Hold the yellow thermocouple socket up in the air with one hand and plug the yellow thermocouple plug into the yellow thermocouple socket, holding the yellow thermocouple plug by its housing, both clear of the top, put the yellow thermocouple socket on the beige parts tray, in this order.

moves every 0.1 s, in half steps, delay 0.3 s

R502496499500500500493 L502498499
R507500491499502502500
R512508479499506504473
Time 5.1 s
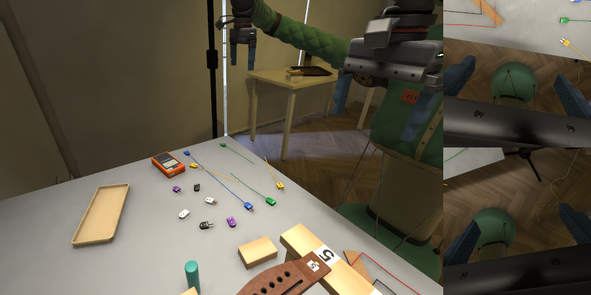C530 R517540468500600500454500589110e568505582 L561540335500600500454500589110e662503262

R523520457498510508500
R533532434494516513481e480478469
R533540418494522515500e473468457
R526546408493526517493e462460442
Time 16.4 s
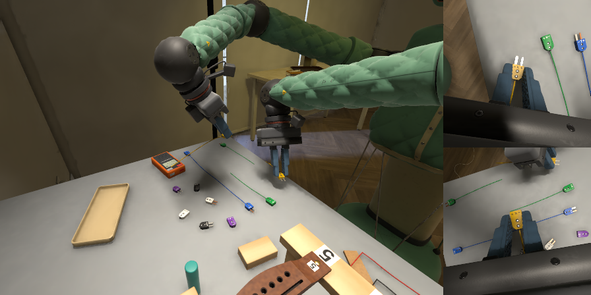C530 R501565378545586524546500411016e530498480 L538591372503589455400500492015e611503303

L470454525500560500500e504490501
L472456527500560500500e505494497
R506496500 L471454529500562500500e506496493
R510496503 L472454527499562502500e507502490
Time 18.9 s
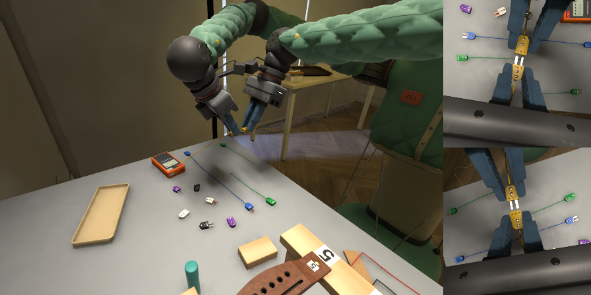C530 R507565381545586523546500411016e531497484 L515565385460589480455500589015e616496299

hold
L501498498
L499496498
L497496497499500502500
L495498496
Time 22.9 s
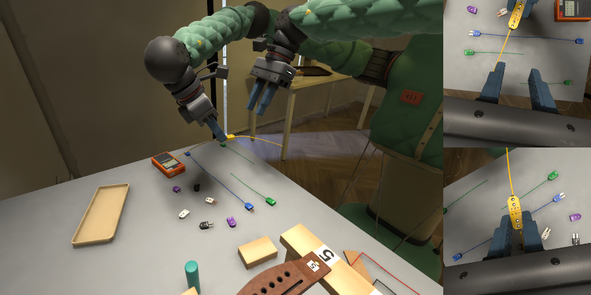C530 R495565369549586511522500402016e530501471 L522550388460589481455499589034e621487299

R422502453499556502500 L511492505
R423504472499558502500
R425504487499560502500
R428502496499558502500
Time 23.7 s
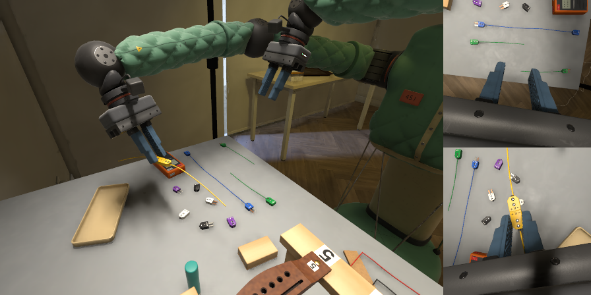C530 R459566350541587471442500418016e530514454 L528545391460590481455499589034e623484300

R439530504499550502500
R447544504499544502500 L502496499
R456558502499536502500e499558458
R464562502500530500500
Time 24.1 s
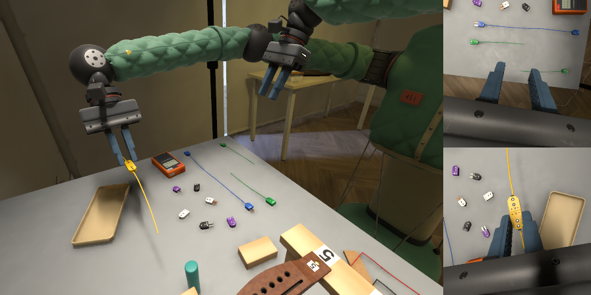C530 R443570350526587457414500449016e529517454 L528545391460590481455499589034e623484300

R472558503500526500500
R480548505499520502500
R489532503499514502500
R495514503
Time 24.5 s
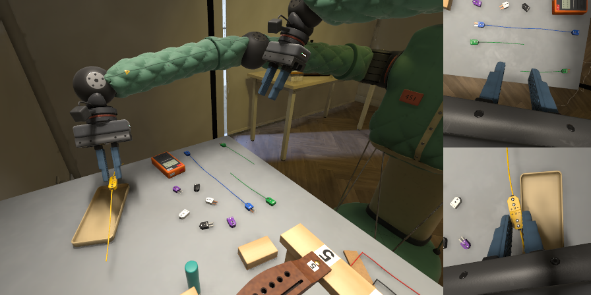C530 R433583351514586452404500473016e528524453 L528545391460590481455499589034e623484300

R502502501502504501500
hold
hold
hold
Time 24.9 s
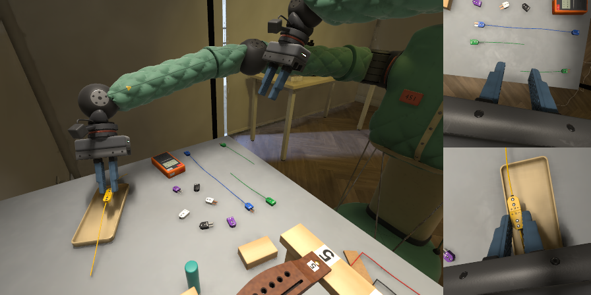C530 R429590351509586450402500481016e528527453 L528545391460590481455499589034e623484300

hold
R501504502
R499514504
R499524504
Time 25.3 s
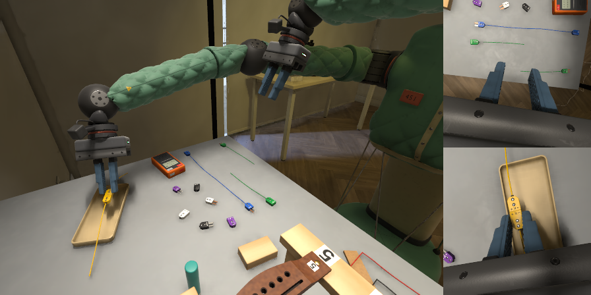C530 R429590351509587451402500482016e528527453 L528545391460590481455499589034e623484300

R497528503499502502500
R499530502
R503526503
R506520502
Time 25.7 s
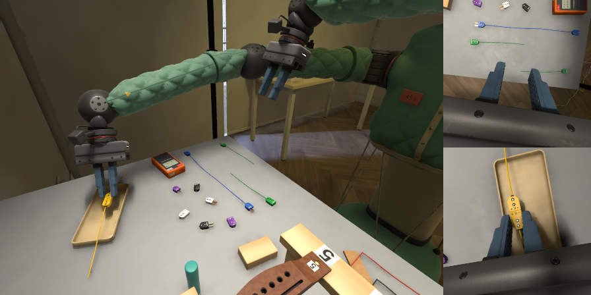C530 R428595351509587451402500482016e528531451 L528545391460590481455499589034e623484300

R506512502
R508506500
R508502502
hold
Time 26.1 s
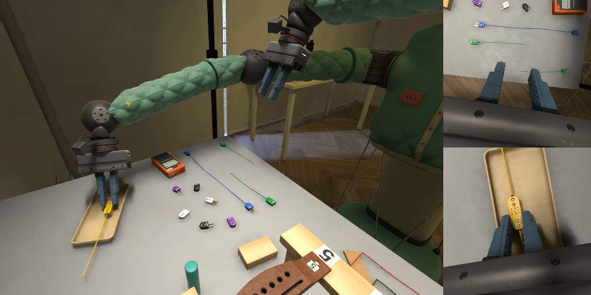C530 R427601351508587451402499483016e528535450 L528545391460590481455499589034e623484300

hold
hold
hold
R508496502500500500511
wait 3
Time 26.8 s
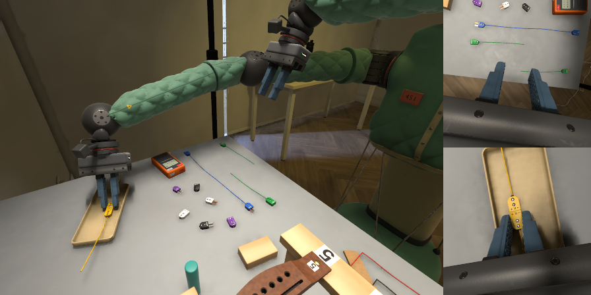C530 R427601351508587451402499483016e528535450 L528545391460590481455499589034e623484300

R508492502
R507484506
R507472510
R506460514
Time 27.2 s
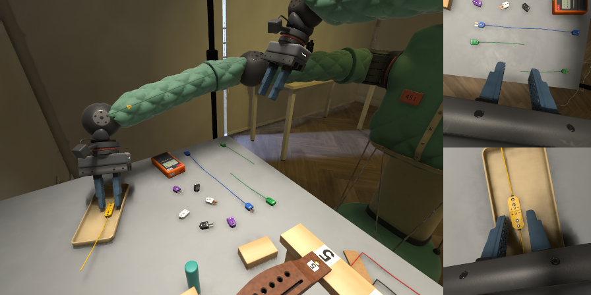C530 R427601351508586450402500482027e528535450 L528545391460590481455499589034e623484300

R503442518
R503428519
R503416518
R504412516
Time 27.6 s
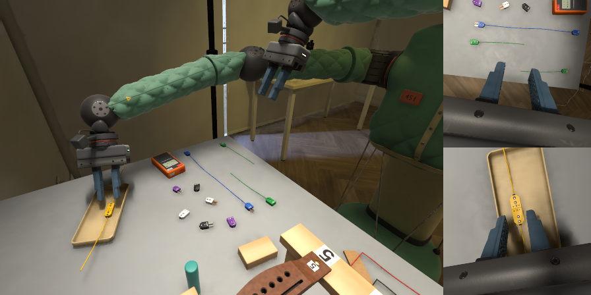C530 R427594354508586450402499483027e527530453 L528545391460590481455499589034e623484300

R505424512
R506446510
R507470506 L502498499
R505486504
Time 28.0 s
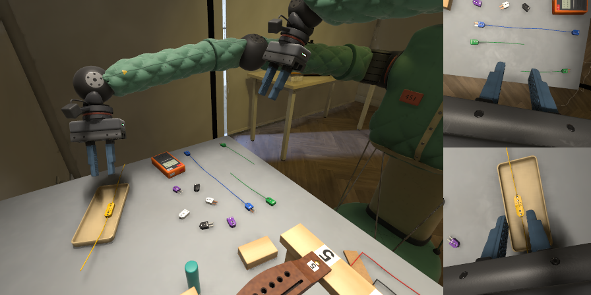C530 R426577357508586450402499483027e528521456 L528545391460590481455499589034e623484300

hold
R506496500
hold
hold
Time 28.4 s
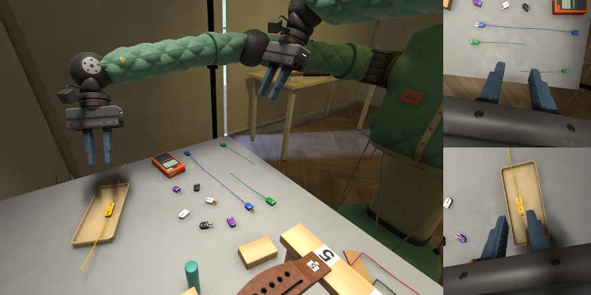C530 R426573358508586451402500483027e528520456 L528545391460590481455499589034e623484300

hold
hold
hold
hold
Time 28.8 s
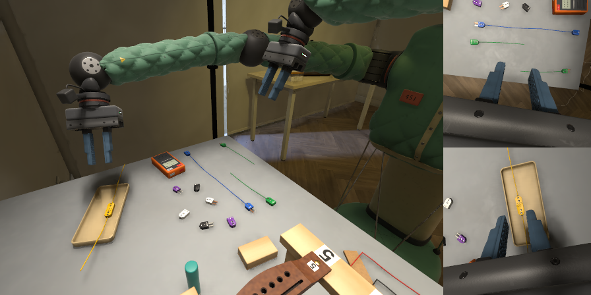C530 R426573358508586450402500483027e528520456 L528545391460590481455499589034e623484300

hold
hold
hold
hold
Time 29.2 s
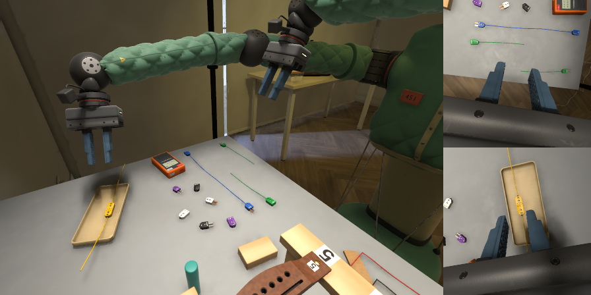C530 R426573358508586450402500483027e528520456 L528545391460590481455499589034e623484300

done
